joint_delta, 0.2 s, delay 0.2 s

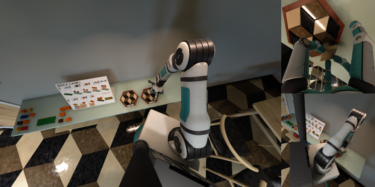R joints -30 47 116 1 17 92, 443 227 65, 0 0 -100, 46 -89 0, 32, tips 0 -26 133, 89 -29 145, 13 19 133, -14 19 133, -90 -29 145. Torso joints 864. Base. Camera -2 213 937, 38 16 -91, 40 -92 0

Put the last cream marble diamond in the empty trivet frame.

R498536480502489500485t500514491i501500500m494490493r508489491l500500500
